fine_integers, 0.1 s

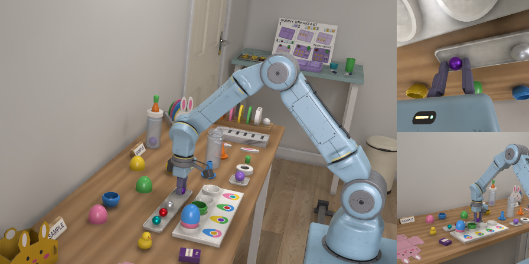R 584 -12 24, 0 0 -100, 5 100 0, 28. Base. Camera 210 1391 750, 22 -91 -34, -96 -27 10
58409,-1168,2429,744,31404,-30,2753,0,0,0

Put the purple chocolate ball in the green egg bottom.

58409,-1155,2444,742,31405,-32,2392,1,-20,0
